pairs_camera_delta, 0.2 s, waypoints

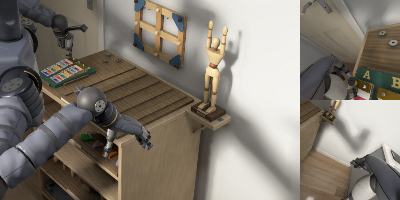R -71 136 1395, -3 85 53, 84 -26 48, 96, tips 15 -12 123, 21 106 124, 4 106 125, -13 107 122, -28 104 102. L -366 -208 2271, -3 85 53, -3 52 -85, 15, tips 15 -26 124, 15 -67 126, 6 -44 74, -10 -40 66, -21 -39 59. Base. Camera 1109, 4 -85 -53

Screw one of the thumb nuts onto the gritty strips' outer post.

R: position x=+0 y=+0 z=+0 | L: position x=-1 y=+0 z=-1 rotation rx=+0.0 ry=-1.9 rz=-0.8 grip=+1 thumb thumb_x=+0 thumb_y=-1 thumb_z=+0 index index_x=+0 index_y=+1 index_z=+0 middle middle_x=+0 middle_y=+1 middle_z=+0 ring ring_x=+0 ring_y=+0 ring_z=+0 little little_x=+0 little_y=+0 little_z=+0 | base forward=+0 left=+0 turn_left=+0.0
